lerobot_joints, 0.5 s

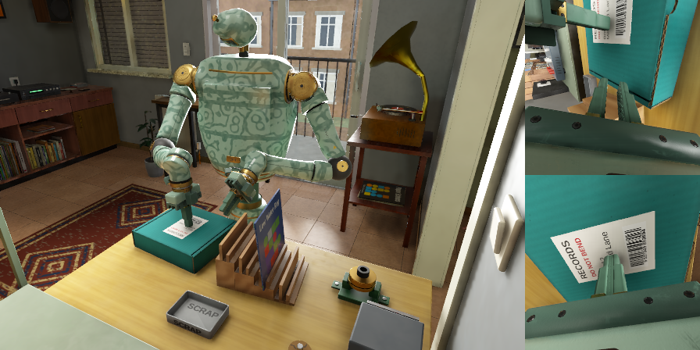R joints 40 5 -48 83 78 -124 14, 447 -25 76, 3 11 -99, -98 20 -1, 0. L joints 17 35 -64 127 5 -79 -17, 383 79 109, 78 -26 -56, -48 32 -82, 16. Torso joints 495. Base. Camera 1243 522 662, -86 -31 -40, -35 94 1
{"right_j1.pos": 40.3, "right_j2.pos": 5.4, "right_j3.pos": -48.0, "right_j4.pos": 82.9, "right_j5.pos": 77.9, "right_j6.pos": -123.6, "right_j7.pos": 13.7, "right_grip.pos": 0, "left_j1.pos": 17.0, "left_j2.pos": 35.3, "left_j3.pos": -64.3, "left_j4.pos": 126.7, "left_j5.pos": 5.1, "left_j6.pos": -78.5, "left_j7.pos": -17.0, "left_grip.pos": 15, "t1.pos": 495.2, "forward.pos": 0.0, "left.pos": 0.0, "turn_left.pos": 0.0}

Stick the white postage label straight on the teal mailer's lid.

{"right_j1.pos": 36.0, "right_j2.pos": 6.5, "right_j3.pos": -49.3, "right_j4.pos": 92.0, "right_j5.pos": 80.2, "right_j6.pos": -129.3, "right_j7.pos": 22.0, "right_grip.pos": 0, "left_j1.pos": 17.1, "left_j2.pos": 35.3, "left_j3.pos": -64.3, "left_j4.pos": 126.5, "left_j5.pos": 5.2, "left_j6.pos": -78.5, "left_j7.pos": -17.1, "left_grip.pos": 15, "t1.pos": 495.2, "forward.pos": 0.1, "left.pos": -0.1, "turn_left.pos": 0.0}
